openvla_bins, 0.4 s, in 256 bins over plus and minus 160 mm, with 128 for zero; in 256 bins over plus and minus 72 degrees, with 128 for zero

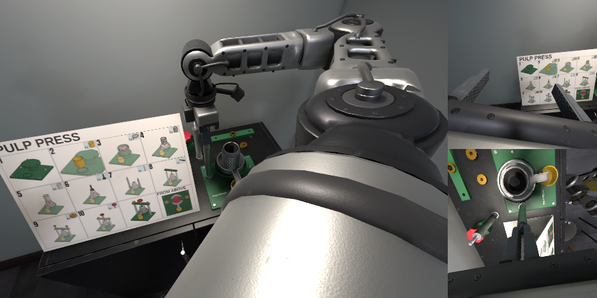R -51 -29 510, 0 68 73, 33 69 -64, 7. L -404 85 96, -25 -38 89, 94 10 31, 110. Base. Head -57 47. Camera 552, 0 -68 -73

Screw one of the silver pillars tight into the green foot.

128 128 128 128 126 126 41 128 128 128 128 128 128 255 128 128 128 128 128
